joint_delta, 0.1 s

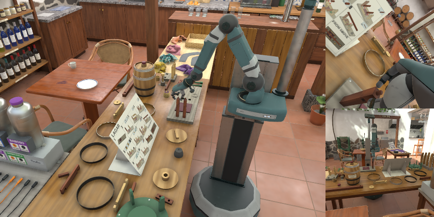R joints 100 27 135 -20 -16, -13 -441 175, -17 -1 -98, 5 -100 0, 16, tips 15 25 124, 16 69 125, 6 43 73. Torso joints 758. Base. Camera 1319 -104 1049, -78 -26 -57, -32 95 0

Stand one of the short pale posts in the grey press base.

R499462504535501499t500500500i500499500m500500501 B500500500
